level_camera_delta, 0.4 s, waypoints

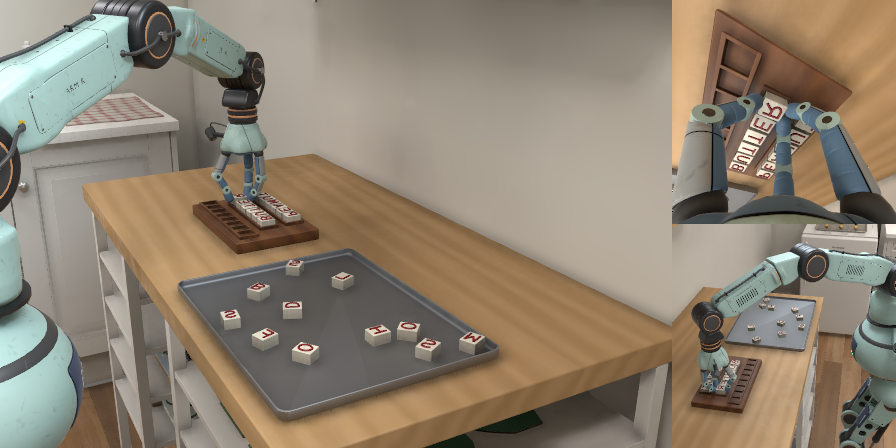R -189 449 1473, -1 100 -1, 90 1 44, 22, tips 0 -35 147, 8 5 148, -11 6 148. Base. Camera 1377, 0 33 94, 100 1 0

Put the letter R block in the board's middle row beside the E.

R500503500500500500485t500500499i500499499m501498499 B500500500
